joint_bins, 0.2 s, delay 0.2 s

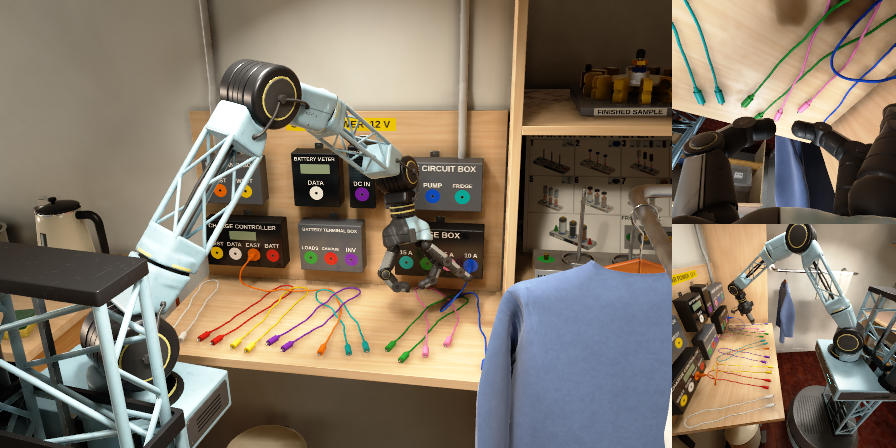R joints 31 34 7 94 -23 60 47, 636 -368 124, -20 -20 -96, 51 -85 7, 18, tips 0 -22 158, 30 124 157, 0 20 160, -30 123 159. Torso joints 460. Base. Camera -755 -720 836, 87 34 -35, 35 -94 -5

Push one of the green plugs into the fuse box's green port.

124 130 119 135 139 127 167 30 128 128 128 128 128 128 128 128 128 128 128 128 128 128 128 128
